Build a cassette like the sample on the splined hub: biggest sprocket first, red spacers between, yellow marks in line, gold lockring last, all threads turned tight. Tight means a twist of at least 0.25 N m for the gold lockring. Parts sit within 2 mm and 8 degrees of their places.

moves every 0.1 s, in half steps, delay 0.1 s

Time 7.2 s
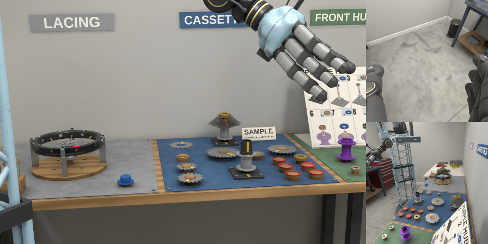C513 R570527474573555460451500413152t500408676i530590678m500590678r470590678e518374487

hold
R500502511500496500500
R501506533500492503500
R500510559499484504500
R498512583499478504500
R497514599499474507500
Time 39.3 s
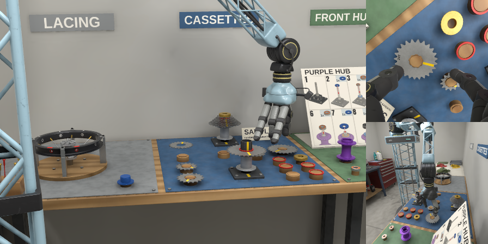C513 R578601630499600499446499416085t500445676i530624657m500553678r470625657e499459590

R513524517502502498500
R507512505
R502506500
hold
hold
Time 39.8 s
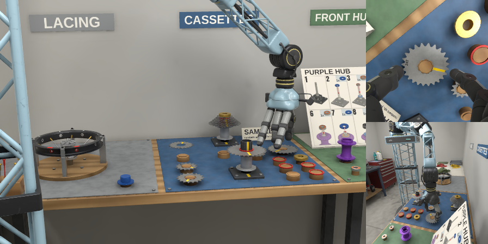C513 R580605632500600500446500416085t500445676i530624657m500553678r470625657e501464588

R500506500
R498512502
R498518500
R500518502
R500516500
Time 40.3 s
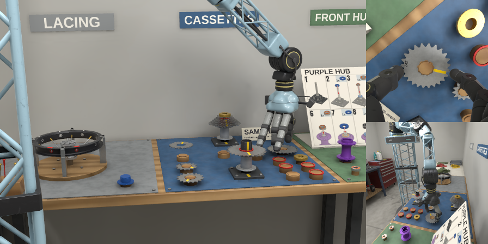C513 R580608632500600500446500416085t500445676i530624657m500553678r470625657e501467587

R500512500
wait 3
Rt500502500
Rt500505500
Rt500509496
Rt500512491
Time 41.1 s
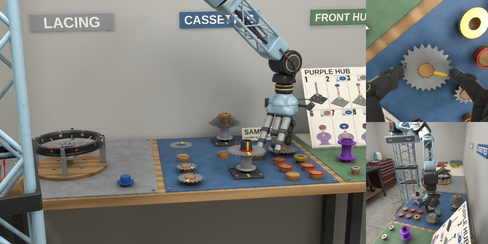C513 R580609632500600500446500416084t500446676i530624657m500554678r470625657e502468587

Rt500502501m500494500
Rt500502503i500496503m500488500r500497503
Rt500502504i500493506m500487499r500494505
Rt500507501i500493506m500487499r500492506
Rt500508500i500492506m500487499r500493506
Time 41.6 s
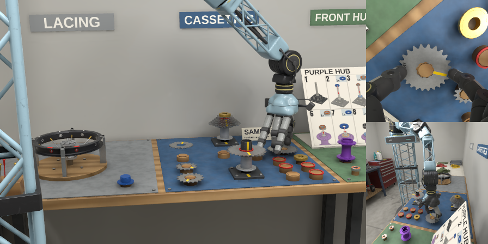C513 R580609632500600500446500416071t500452675i530620661m500546678r470621661e502468587

Rt500510498i500492506m500487499r500492506
Ri500492506m500486499r500492506
R500502498t500511497i500492505m500484498r500493505
R498492498i500492505r500493505
R498478498
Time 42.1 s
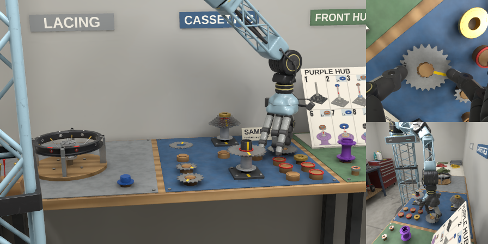C513 R580609632500600500446500416071t500452675i530608670m500546678r470610669e501467587

R492456490502494500500i500493504
R482442476500488500500i500494503r500499500e475426524
R468438455500478500500e469406527
R453442436500468500500i500496502e467392522
R443448424500462500500i500496502r500496502
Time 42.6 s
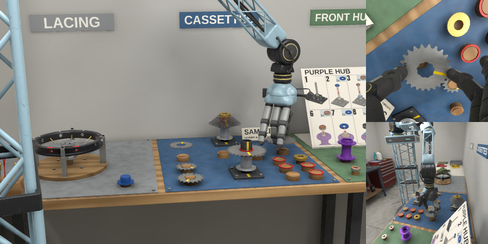C513 R575597626500600501456501410071t500452674i530599674m500547678r470605671e496447592

R441448422498462500500r500494503
R441452422498462502500
R439458421498460502500i500498500r500495502
R438470417498458502500r500495502
R439480415498458502500
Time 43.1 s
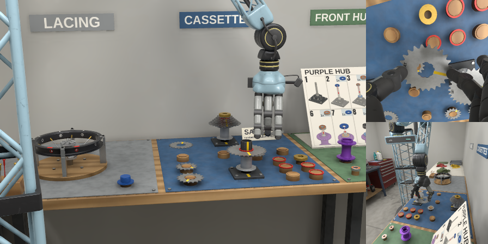C513 R559585606501600501490501401071t500452674i530595676m500547678r470599675e495419590

R441488416498460502500r500497501e528440473
R443492422498462502500e535444468
R449496434498466502500e541456465
R461500446498474502500e541472467
R476508465500484502500e531490477
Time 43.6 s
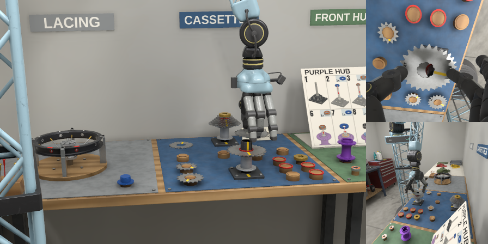C513 R545583586500600500524500403071t500453674i530595676m500547678r470595676e506405581

R487514483500492502500e520504490
hold
hold
R498500500
R498500498
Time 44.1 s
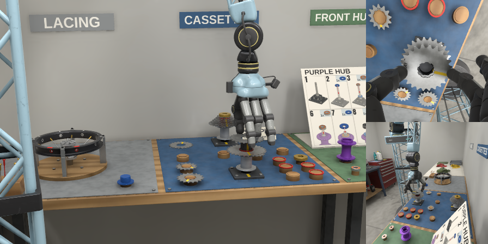C513 R542585583500600500529500404072t500452674i530595676m500547678r470595676e508406579

hold
R500502502498500498500
R499504504497500495500
R498508502
R500508500
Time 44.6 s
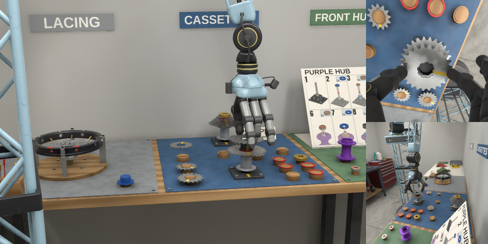C513 R542586583501600499529498404072t500452674i530595676m500548678r470595676e506407581

R503506496
hold
R500502500
R500502502
hold
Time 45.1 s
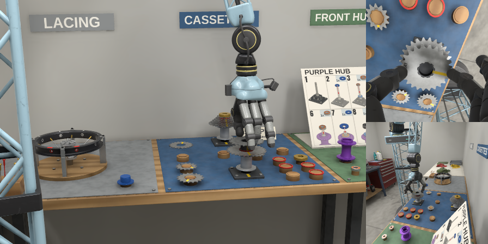C513 R542587583501600498529498404072t500452674i530595676m500547678r470595676e506408581

hold
hold
R500506500
R500512500
R500518500
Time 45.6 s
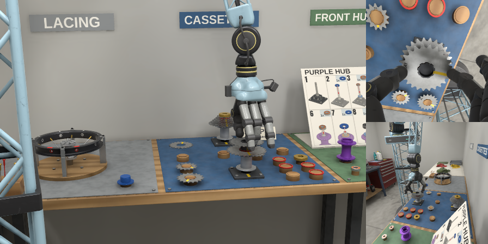C513 R542589583501600498529498404072t500452674i530595676m500548678r470595676e507409581

R500518500
R500516498
R500512498
R500510500
R500506500
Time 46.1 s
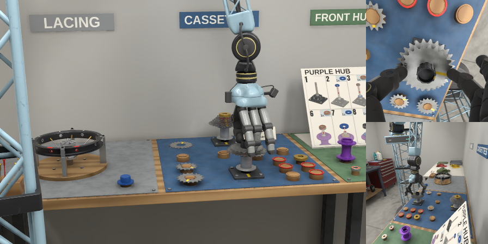C513 R542593583501600498529498404072t500452674i530595676m500548678r470595676e509413581

hold
hold
Rt500505500m500491499
Rt500501500m500501500
Rt500499500
R500496500
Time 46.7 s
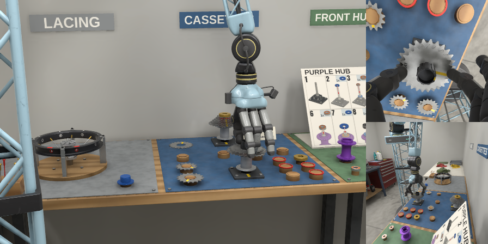C513 R542593583502600498529498404073t500452674i530595676m500548678r470595676e509413581

R500488500t500498500m500501500
R500480500t500497501i500502499m500502500r500502499
R498468498t500489502i500510495m500507500r500510495
R498460498t500485502i500519489m500511500r500516491
R500462500t500486501i500518490m500511500r500517490
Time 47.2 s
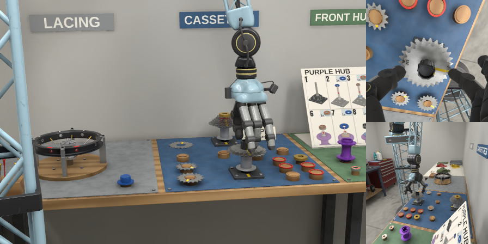C513 R542587583502600499529498404087t500443676i530603671m500554678r470603672e507407581

R500474500t500490500i500514491r500515490
R500488500i500510493r500512492
Ri500510492r500509493
Rt500501500r500507495
Rr500505496
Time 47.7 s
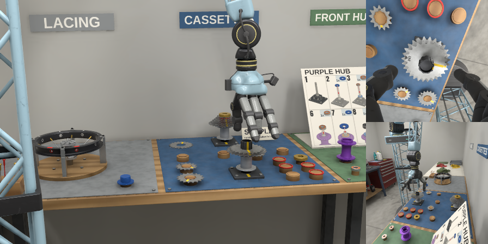C513 R542583583502600499529498404104t500434676i530622659m500561678r470621659e505405581

Rt500504500i500502498m500499500
R506502499500502500500t500507500m500496500
R514506501500506500500t500510500m500492500
R526514503500514500500t500511500m500489500
R536520505500520500500m500489500
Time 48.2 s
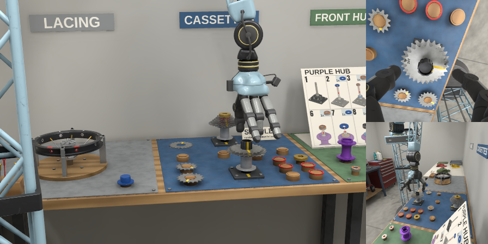C513 R545585583501600498524498403088t500443676i530624657m500554678r470622659e505407582

R550524507502528500500t500506500m500489495
R560530507502534500500t500505500m500489489
R568536509502536500500t500506497m500489485
R568542509502536500500t500509492m500495492
R565546510502536500500t500511487m500496493
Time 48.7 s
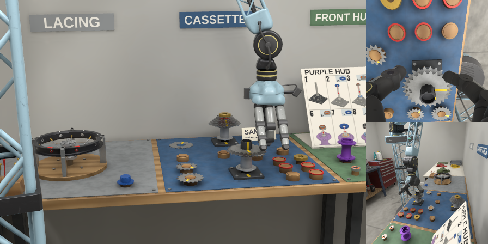C513 R560593586500600499495499400061t500453674i530624657m500537665r470622659e507422585

R560548507502534500500t500511484m500497495e511574504
R552546506500530498500t500507495i500499501m500496497r500502498
R542542506500524498500t500497502i500501500m500500498
R529538506502516498500t500498500m500500499
R518534499502508498500t500500495r500503497
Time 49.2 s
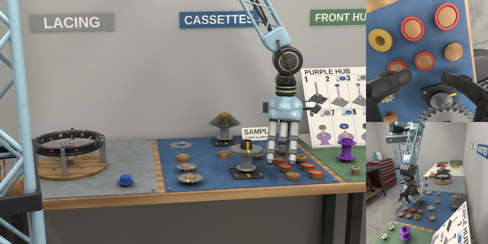C513 R572605588499600499471499404050t500461664i530625656m500534660r470621660e509439585

R508526500t500503495
R500516502t500501501i500498502m500496499r500502498
R498508502500500500500t500499501i500499500m500501500r500503497
Rt500501500m500501500r500505496
Rt500501498i500501499
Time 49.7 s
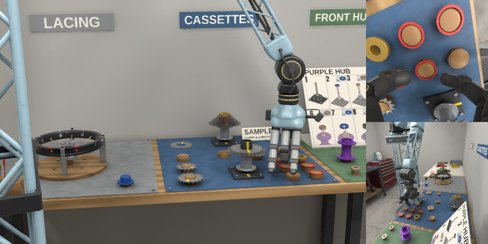C513 R573609588500600500470500405047t500462660i530623658m500533660r470620661e511443584

Rt500501498i500505496
Ri500505496r500501499
R500506500i500502498
R500514500
R498518500i500500499
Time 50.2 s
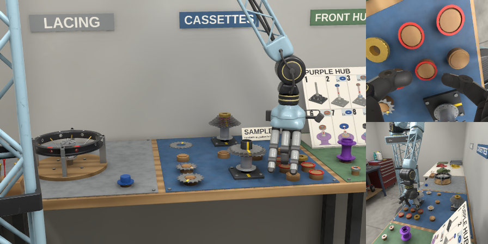C513 R573610588500600500470500405047t500464658i530623659m500534660r470625657e511444584

R498518502
R500514500i500504496
R500510500
Ri500505496
R500502500i500505496
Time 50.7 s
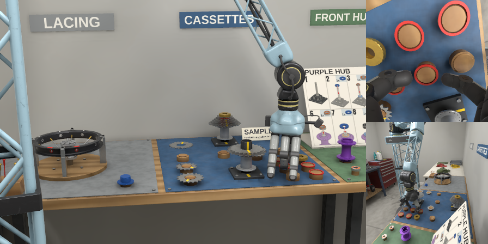C513 R573614588500600500470500405047t500464658i530622659m500534660r470625657e511447584

Ri500503497
hold
Rt500501500m500499500
Rt500504500i500502498m500495500
Rt500508500m500492500
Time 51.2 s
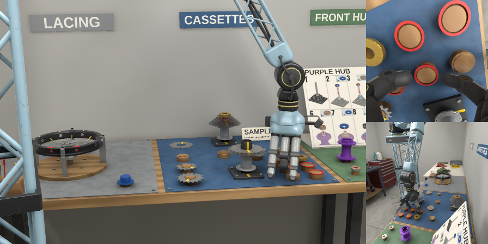C513 R573614588500600500470500405046t500464658i530622660m500534660r470625657e511447584

Rt500510500m500490500
Rt500506500m500495500
Rt500499500m500499500
Rt500501498i500501499m500496498r500497502
Ri500499501m500495498r500495505
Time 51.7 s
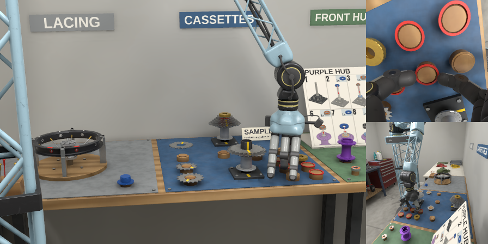C513 R573614588500600500470500405035t500469658i530622660m500527660r470624658e511447584

Rt500503498i500497502r500493506
Rt500504499i500497502m500494499r500492506
Ri500496503m500494498r500492506
Rt500505498i500492506m500493497r500492506
Rt500506498m500492497r500492505
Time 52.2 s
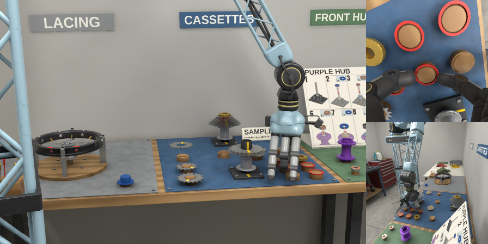C513 R573614588500600500470500405034t500469658i530616664m500527660r470613666e511447584

Ri500492505m500491497r500492505
Rt500507497i500493505m500490496r500493504
R500494500i500492505r500492505
R500484500i500492504r500492504
R498466500i500496502r500493503
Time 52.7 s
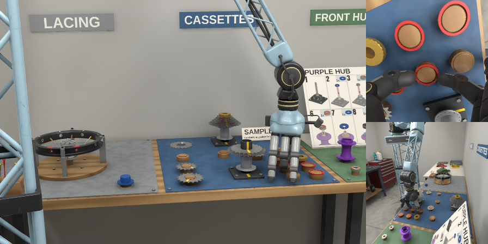C513 R573612588500600500470500405034t500469658i530603673m500527660r470601673e511446584

R494446497i500496502r500495502
R486428497i500495502r500496502e482432509
R470416496e471416511
R446422494e466410510
R425442488i500497501e464418507
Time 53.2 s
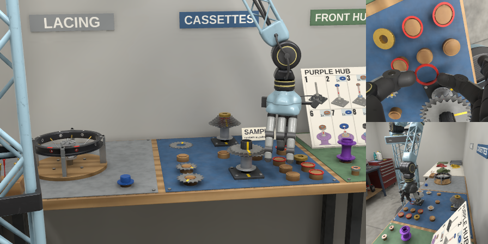C513 R569596587500600500470500405034t500469658i530597675m500527660r470595676e508432585

R411462485e464434507
R409472487e469444504
R419482489e475454501
R431492489e484470501
R450502493e492486500
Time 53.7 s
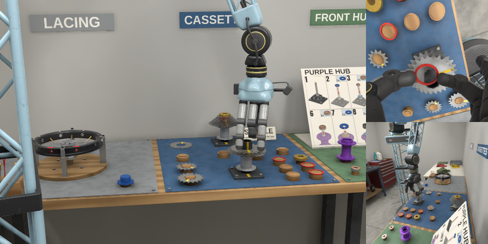C513 R545588584500600500470500405034t500469658i530595676m500527660r470595676e500412586

R472512495e500500500
R489514496e504512501
R496508499e500506502
Re498500502
hold
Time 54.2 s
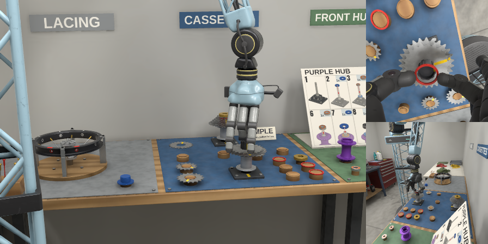C513 R542590583500600500470500405034t500469658i530595676m500527660r470595676e500413586

hold
R502502498
R502506500
R500508500
R498508500
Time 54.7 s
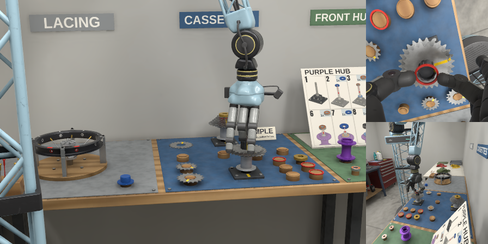C513 R542591584500600500470500405034t500469658i530595676m500527660r470595676e501414586

hold
R500502498
R500502500
hold
R500502502
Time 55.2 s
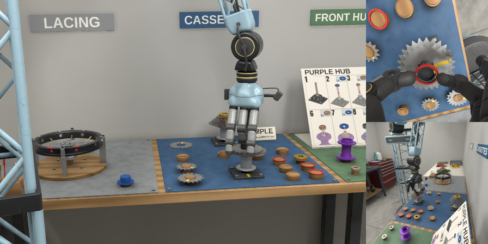C513 R542592584500600500470500405034t500469658i530595676m500527660r470595676e501415586

hold
hold
hold
R502502498504500511500
R505502497506500522500
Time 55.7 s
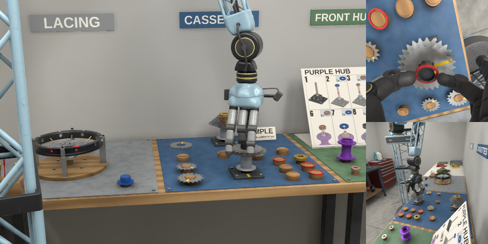C513 R541592584497600501470500405034t500470658i530595676m500527660r470595676e502415586

R505506497505500519500
R500510498
R498514500500500502500
R498516500
R500516498
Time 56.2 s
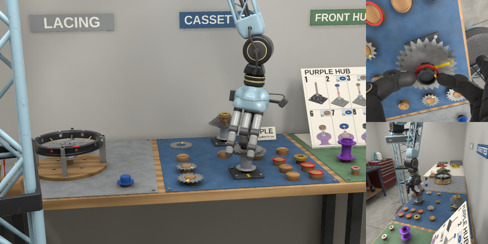C513 R542595584489599502470499405034t500470658i530595676m500527660r470595676e506419584

R500514498
R500510500
R500506500
hold
hold
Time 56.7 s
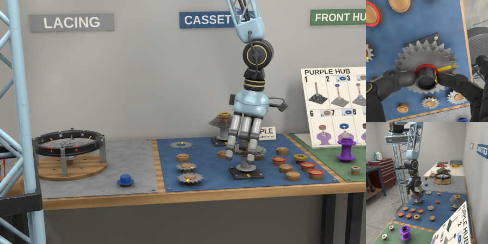C513 R542597583489599502470499405034t500470658i530595676m500527660r470595676e507421584

Rt500503499m500495498
Rt500501500m500499500
Rt500499500m500501500
R500498500
R500488500t500498500m500502500
R500474502t500497500i500504498m500503500r500504498
